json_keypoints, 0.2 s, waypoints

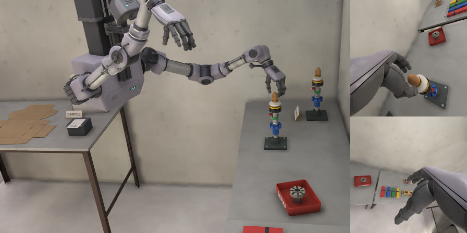R 607 -156 1542, 0 0 -100, 100 0 0, 96, tips 15 -12 123, 26 105 124, 5 106 125, -16 106 122, -40 102 103. L 568 581 1053, 0 0 -100, -97 26 0, 52, tips 15 -13 124, 24 -80 125, 5 -81 125, -11 -40 66, -27 -37 59. Base. Camera 1480 -1123 1912, -62 65 -44, 76 64 -13
{"right": {"points": [607.4, -156.0, 1661.5, 549.4, -156.1, 1541.5, 665.4, -156.1, 1541.5], "thumb": [15.0, -12.0, 123.1], "index": [25.9, 105.4, 124.4], "middle": [5.0, 106.3, 125.3], "ring": [-16.1, 106.2, 121.7], "little": [-39.7, 102.0, 103.2]}, "left": {"points": [567.3, 581.6, 1172.5, 532.8, 590.8, 1052.4, 602.6, 572.0, 1052.7], "thumb": [15.2, -13.1, 124.3], "index": [23.5, -80.1, 125.2], "middle": [5.0, -80.6, 125.2], "ring": [-11.3, -39.9, 65.8], "little": [-27.0, -37.3, 59.3]}, "base": [0.0, 0.0, 0.000]}

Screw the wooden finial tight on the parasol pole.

{"right": {"points": [607.4, -156.0, 1661.6, 549.4, -155.9, 1541.6, 665.4, -156.0, 1541.6]}, "left": {"points": [562.4, 577.3, 1204.0, 518.9, 589.7, 1083.8, 606.7, 564.5, 1084.2], "thumb": [15.2, -2.0, 124.3], "index": [24.5, -91.2, 125.2], "middle": [5.0, -91.7, 125.2], "ring": [-11.7, -40.5, 65.8], "little": [-27.1, -37.1, 58.9]}}
